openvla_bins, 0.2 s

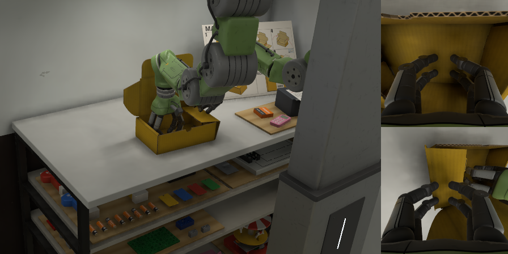R 38 -67 1766, -41 88 23, -74 -17 -65, 18, tips 18 -18 145, 18 16 145, -18 15 145, -18 -20 145. L -80 25 1722, -1 86 51, -85 26 -46, 23, tips 19 18 145, 18 -20 146, -18 -21 147, -18 19 146. Base. Camera 826, 8 -89 -45

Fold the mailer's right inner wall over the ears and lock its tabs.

128 128 128 128 128 128 25 128 129 128 128 128 128 128 128 128 128 129 127 128 128 128 128 128 128 51 128 128 128 128 128 128 128 128 128 128 128 128 128 128 128
